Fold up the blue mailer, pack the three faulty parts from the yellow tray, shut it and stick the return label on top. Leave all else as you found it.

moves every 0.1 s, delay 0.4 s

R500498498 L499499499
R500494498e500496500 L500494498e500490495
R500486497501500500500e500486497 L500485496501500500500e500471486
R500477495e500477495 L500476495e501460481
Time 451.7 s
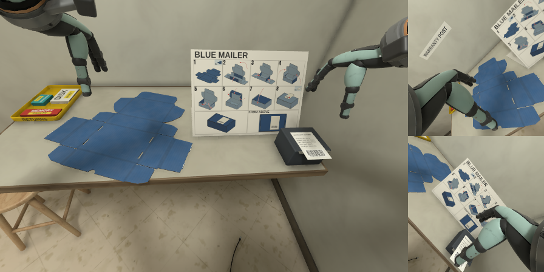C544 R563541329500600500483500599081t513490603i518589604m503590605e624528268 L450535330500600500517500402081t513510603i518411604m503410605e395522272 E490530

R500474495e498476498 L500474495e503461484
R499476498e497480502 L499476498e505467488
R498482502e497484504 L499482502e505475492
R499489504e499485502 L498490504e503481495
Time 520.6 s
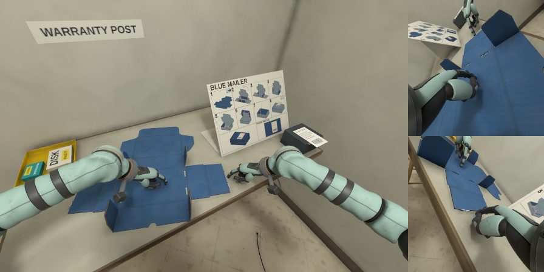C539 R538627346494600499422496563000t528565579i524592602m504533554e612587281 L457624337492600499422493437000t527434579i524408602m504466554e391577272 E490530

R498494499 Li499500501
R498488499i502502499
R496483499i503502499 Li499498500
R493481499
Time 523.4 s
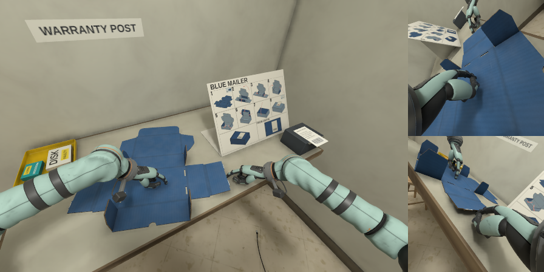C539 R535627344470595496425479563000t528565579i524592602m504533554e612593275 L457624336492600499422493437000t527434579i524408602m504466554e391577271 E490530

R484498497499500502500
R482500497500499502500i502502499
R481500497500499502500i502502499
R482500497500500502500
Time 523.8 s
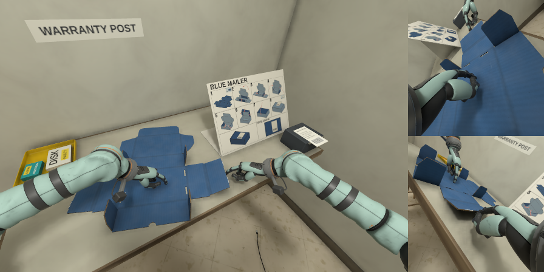C539 R533623344469595496426479564000t528565579i523591603m504533554e612591277 L457624336492600499422493437000t527434579i524408602m504466554e391577271 E490530

R484497497500500502500
R487489498i501501500
R490482498
R488477498500500496500
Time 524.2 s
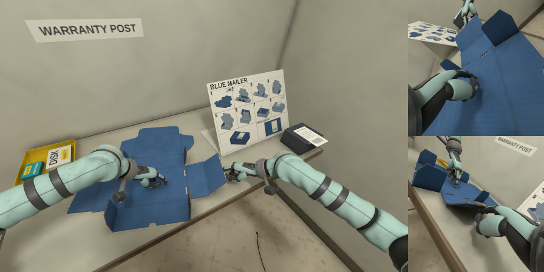C539 R525623343466594495426477563000t528565579i524592602m504533554e608594279 L457624336492600499422493437000t527434579i524408602m504466554e391577271 E490530

R485474497501500492500e491487520
R481474497502500490500
R480478497502500489500
R486485498501500491500
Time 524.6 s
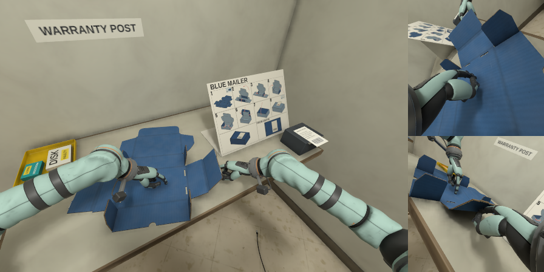C539 R519617342467594495426478563000t528565579i525592602m504533554e606592284 L457624336492600499422493437000t527434579i524408602m504466554e391577271 E490530

R495493499501500495500i500502499
R508503501
R521512503
R531512504
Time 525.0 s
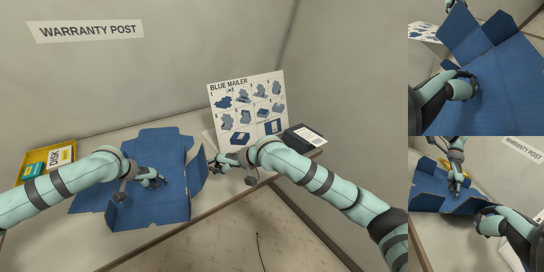C539 R512609341481598497424487563000t528565579i525592602m504533554e601586294 L457624336492600499422493437000t527434579i524407602m504466554e391577271 E490530

R537507505500500499500 L500502499
R538499506500500498500 L500494499
R534489506500500496500i500499500 L497484499499499501500i499500500
R517476502501500494500 L481475494501495496500
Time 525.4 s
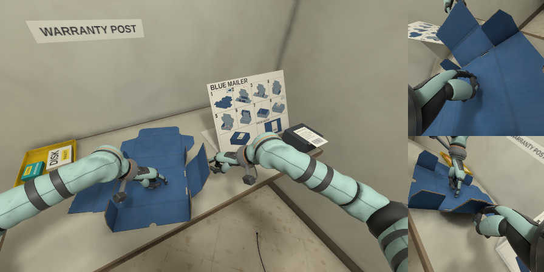C539 R518612342483599498423489563000t528565579i524593602m504533554e606585289 L457624336492600499422494437000t527434579i524407602m504466554e391577271 E490530

R498466497501500493500 L462472488502491492500i501501500
R481467495501500494500e488485522 L452475486501490491500
R470476494501500496500e480494524 L449481486501490493500
R462488494500499498500e473501526 L449489487500490496500
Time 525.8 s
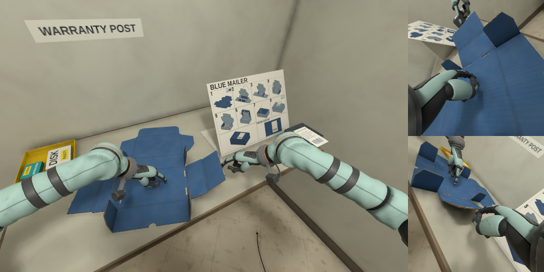C540 R533610344488599498423492563000t528565579i524593601m504533554e613577285 L456620335492600499423493436000t527434579i523407602m504466554e387574268 E490530

R456496493500497499500e466505527 L449494487499490498500
R453502494501495498500e462508526 L448498488499491499500
R452504494501494498500e458508523 L447498488500492500500
R452506494500493497500e457508520 L447499488500495501500
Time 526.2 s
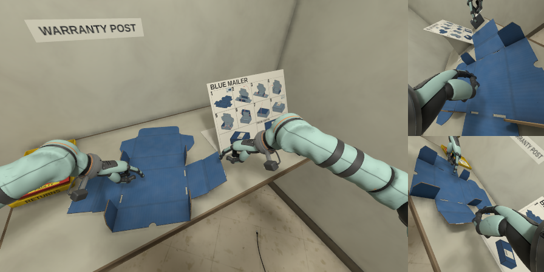C540 R522598342495600499422497563000t528565579i524592601m504533554e606573296 L433610330504600501435504424000t527434579i524408602m504466554e374567252 E490530

R453509494501492497500 L447500489500497501500
R453511495501492497500 L449503490
R454512495501491497500 L453506491
R457516496501492497500 L460516493
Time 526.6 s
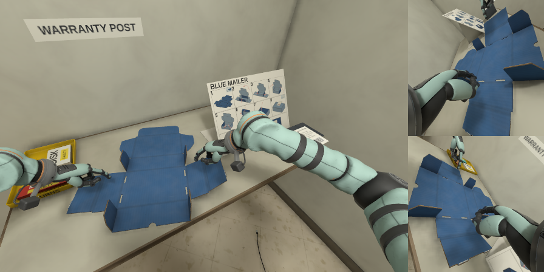C540 R503599340499600499418499557000t528565579i524592601m504533554e588576306 L412610325505600501444504417000t527434579i524408602m504466554e368560237 E490530

R460521496501492497500 L467524494
R462525496501493497500 L482516496
R466526496500494497500 L496504498
R481517497500496499500
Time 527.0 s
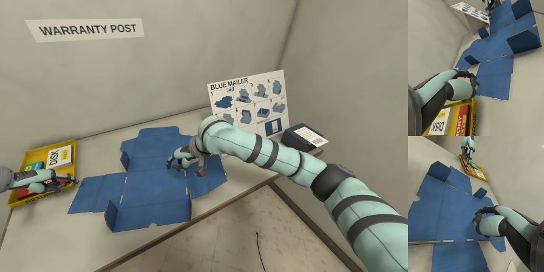C540 R482605338505600500411504545000t528565579i524592601m504533554e569578311 L390612321505600501446504416000t527434579i524408602m504466554e367559230 E490530

hold
hold
hold
R501499500500500500500
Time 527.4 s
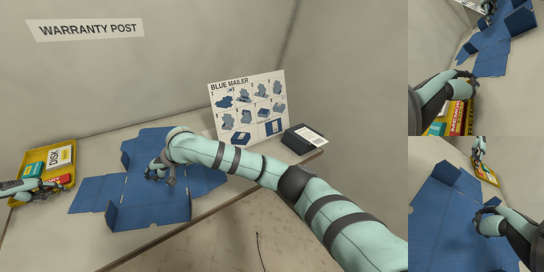C540 R467616336510599501407509536000t528565579i524592601m504533554e555581311 L383619320505600501446504416000t527434579i524408602m504466554e367562229 E490530

hold
hold
R501498499 L502498499
hold
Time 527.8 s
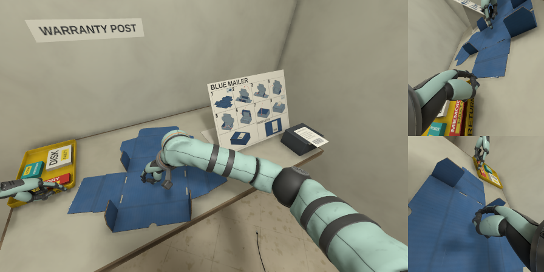C540 R466617337509600501407508536000t528565579i524592601m504533554e554581311 L383619320505600501446504416000t527434579i524408602m504466554e367562230 E490530

hold
hold
R500509499 L503505499500500499500
R499519499 L504512500500500498500
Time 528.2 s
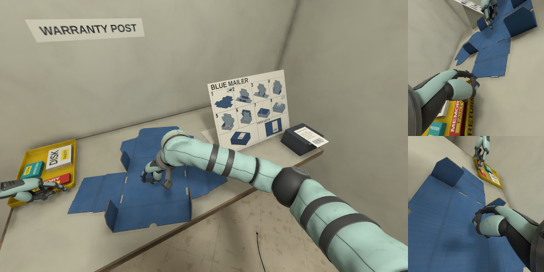C540 R466617337510600501407509536000t528565579i524592601m504533554e554581311 L383619320505600501446504416000t527434579i524408602m504466554e367562229 E490530

R499518499 L504514500
R500512500 L504512499
R502506499 L505508499
R502504499i500500501 L505505500
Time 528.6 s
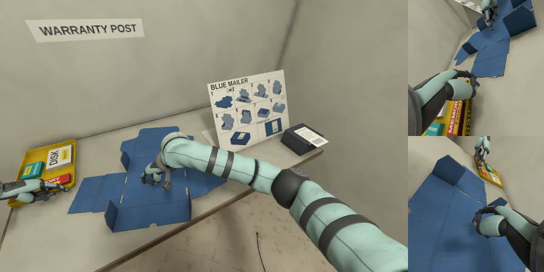C540 R465622337510600501407509536000t528565579i524592601m504533554e554584309 L384622320507600501446505416000t527434579i524408602m504466554e367564230 E490530

Ri500500501
Ri500498501 L501500500
hold
hold
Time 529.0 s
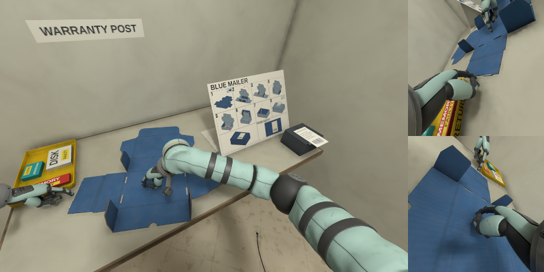C539 R465624337508600502407507536000t528565579i524593601m504533554e553586309 L385626321506600501446505416000t527434579i524408602m504466554e368567231 E490530

L504499500
Ri500499501 L507499501
L507499501
L505498500i501499500
L504493500
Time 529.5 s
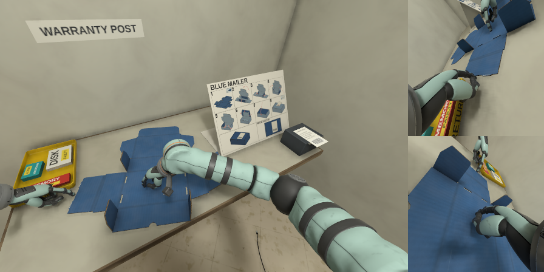C539 R465624337507600502407506536000t528565579i524592602m504533554e554586309 L386627321507600501446505416000t527434579i524408602m504466554e368567231 E490530

Ri501500500 L504488500
L505483500i503496499
L507481501i504495499
L511481501i504494498
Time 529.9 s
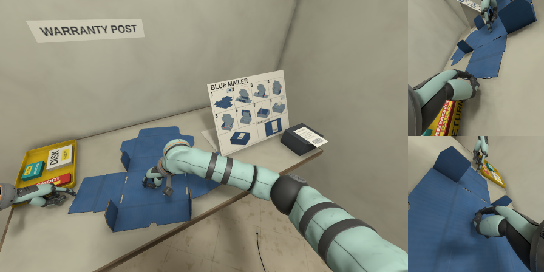C539 R465624337507600502407506536000t528565579i524592602m504533554e554586309 L388626321507600501446505416000t527434579i521411603m504466554e368567232 E490530

L513482501i505494498
Ri501501499 L515484502i507493497
L512489501500501499500i508492497
L498501498500501496500
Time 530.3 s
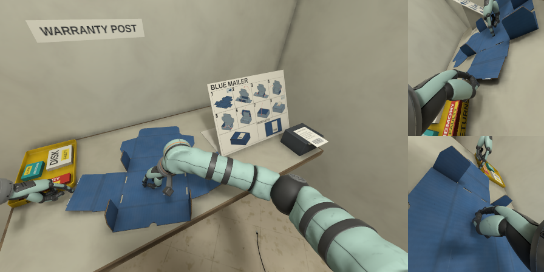C539 R465624337507600502407506536000t528565579i524592602m504533554e554586309 L390618322506600501447505416000t527434579i520414604m504466554e367563231 E490530

L484514497501501493500i508490496
L481525497501501490500i508492496
Ri500499501 L484528497501501489500i502497498
L491518498i497502501
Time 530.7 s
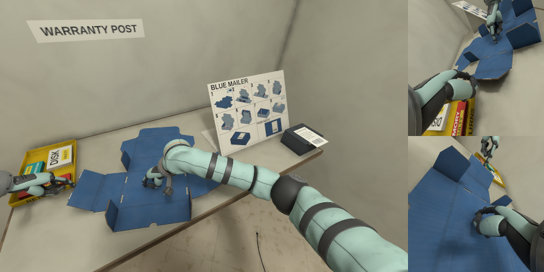C539 R465624337508600502407506536000t528565579i524593602m504533554e554586309 L392614322508600502447506415000t527434579i521412604m504466554e367561231 E490530

L498505498501500499500i495504502e501503501
Ri500499500 L501499499e500499500
L501498500500500500500e500500502
hold
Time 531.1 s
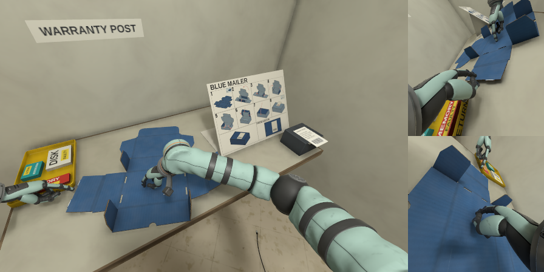C539 R465624337507600502407506536000t528565579i525593602m504533554e554586309 L385624321522597503448515416000t527434579i529404600m504466554e369571230 E490530

hold
Ri500498501
hold
Ri500498501 L502503499500500498500
